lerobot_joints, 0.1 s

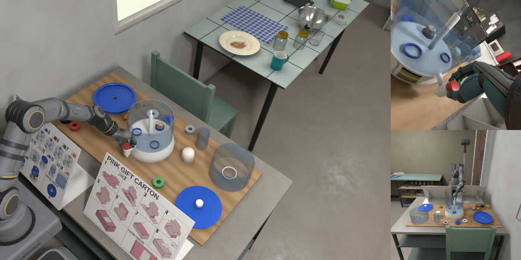R joints -23 46 -17 91 -45 37 97, 578 -4 127, -1 -8 -100, 64 -77 6, 18, tips 9 22 104, 22 51 105, 7 55 104. Torso joints 579. Base. Camera -48 -699 1317, 57 34 -75, 61 -78 11
{"j1.pos": -23.5, "j2.pos": 45.7, "j3.pos": -16.7, "j4.pos": 90.7, "j5.pos": -44.7, "j6.pos": 36.8, "j7.pos": 97.4, "grip.pos": 22, "thumb_x.pos": 9.1, "thumb_y.pos": 22.4, "thumb_z.pos": 103.9, "index_x.pos": 22.4, "index_y.pos": 50.8, "index_z.pos": 105.0, "middle_x.pos": 6.8, "middle_y.pos": 55.1, "middle_z.pos": 104.3, "t1.pos": 579.3, "forward.pos": 0.0, "left.pos": 0.0, "turn_left.pos": 0.0}

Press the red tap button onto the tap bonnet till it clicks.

{"j1.pos": -23.3, "j2.pos": 45.0, "j3.pos": -16.6, "j4.pos": 90.9, "j5.pos": -44.4, "j6.pos": 37.1, "j7.pos": 96.6, "grip.pos": 4, "thumb_x.pos": 17.0, "thumb_y.pos": 58.4, "thumb_z.pos": 86.7, "index_x.pos": 17.1, "index_y.pos": 33.5, "index_z.pos": 97.6, "middle_x.pos": 4.7, "middle_y.pos": 37.5, "middle_z.pos": 96.7, "t1.pos": 579.2, "forward.pos": -0.2, "left.pos": 0.0, "turn_left.pos": 0.0}
